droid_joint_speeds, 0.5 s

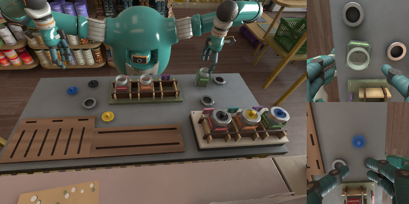R joints 132 103 -71 118 125 -111 -127, 343 -327 182, 0 1 -100, -100 2 0, 30, tips 0 -24 145, 12 23 147, -12 23 147. L joints 137 105 -82 129 -56 102 52, 324 301 132, 0 0 -100, 100 -8 0, 83, tips 0 51 145, 12 -49 147, -12 -49 147. Torso joints 419. Base. Camera 916 -33 595, -63 9 -77, 10 99 4

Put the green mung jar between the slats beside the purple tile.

[0.00, 0.00, 0.00, 0.00, 0.00, 0.00, 0.00, 0.76, 0.000, 0.000, 0.000, 0.000, 0.000, 0.000, 0.000, 0.000, 0.000, -0.22, 0.07, -0.08, 0.19, -0.20, -0.25, -0.11, 0.34, 0.000, 0.000, 0.000, 0.000, 0.000, 0.000, 0.000, 0.000, 0.000, 0.000, 0.000, 0.000, 0.000]
